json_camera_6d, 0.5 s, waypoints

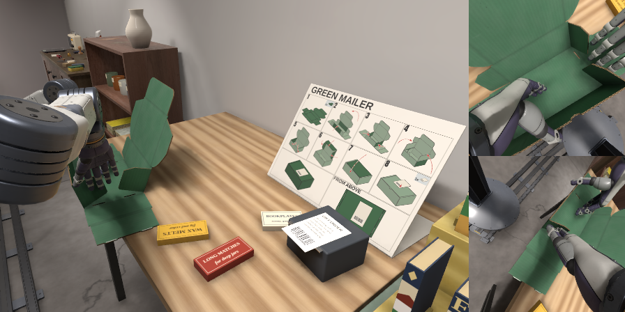R -307 93 754, 32 94 11, -47 6 88, 27, tips 56 104 74, 27 142 98, 4 150 106, -18 145 98, -40 123 85. L -446 31 952, -26 97 -2, -83 -23 -51, 96, tips 15 9 123, 21 -104 125, 4 -105 125, -13 -105 122, -28 -103 103. Base. Camera 1293, 0 -90 -44
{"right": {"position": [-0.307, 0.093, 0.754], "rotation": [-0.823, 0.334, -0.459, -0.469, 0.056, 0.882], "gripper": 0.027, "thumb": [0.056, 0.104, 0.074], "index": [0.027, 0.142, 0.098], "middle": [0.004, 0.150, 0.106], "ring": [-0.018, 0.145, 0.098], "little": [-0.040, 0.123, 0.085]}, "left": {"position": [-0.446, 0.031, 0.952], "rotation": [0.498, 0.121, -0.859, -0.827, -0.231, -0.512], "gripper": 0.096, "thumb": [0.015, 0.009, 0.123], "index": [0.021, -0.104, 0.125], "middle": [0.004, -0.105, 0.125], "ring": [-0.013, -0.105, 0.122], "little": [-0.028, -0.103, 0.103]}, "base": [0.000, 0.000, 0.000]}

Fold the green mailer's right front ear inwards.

{"right": {"position": [-0.339, 0.073, 0.783], "rotation": [-0.832, 0.249, -0.497, -0.452, 0.215, 0.865], "gripper": 0.027, "thumb": [0.055, 0.103, 0.075], "index": [0.027, 0.145, 0.095], "middle": [0.004, 0.151, 0.104], "ring": [-0.018, 0.145, 0.097], "little": [-0.040, 0.123, 0.085]}, "left": {"position": [-0.450, 0.040, 0.955], "rotation": [0.508, 0.110, -0.855, -0.813, -0.266, -0.517], "gripper": 0.084, "thumb": [0.013, 0.005, 0.124], "index": [0.021, -0.104, 0.125], "middle": [0.004, -0.105, 0.125], "ring": [-0.016, -0.105, 0.122], "little": [-0.028, -0.103, 0.103]}, "base": [0.000, 0.000, 0.000]}
